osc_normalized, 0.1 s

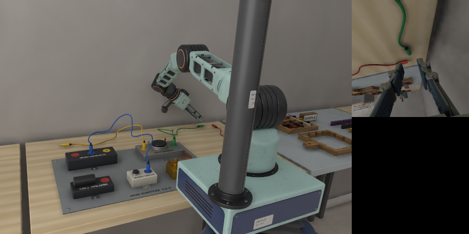R 716 -264 62, 6 -76 -64, 100 7 0, 32. Base. Camera -506 491 524, 84 -44 -31, -44 -89 6

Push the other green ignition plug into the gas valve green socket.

[-0.001, -0.018, -0.063, 0.000, 0.000, 0.015, 0.53, 0.000, 0.000, 0.000]
